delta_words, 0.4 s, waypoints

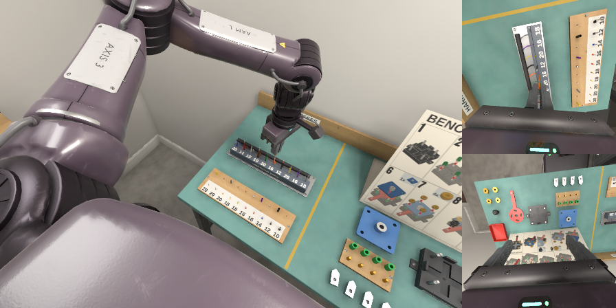R 532 318 74, 0 100 0, -82 0 57, 110. L 133 525 391, 0 100 0, -75 0 -66, 4. Base. Head 35 54. Camera 640, 0 81 58, 100 0 0

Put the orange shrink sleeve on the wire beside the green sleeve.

R away 1 tipaway 0 L left 1 down 7 away 1 close 4 B500500500 E499500
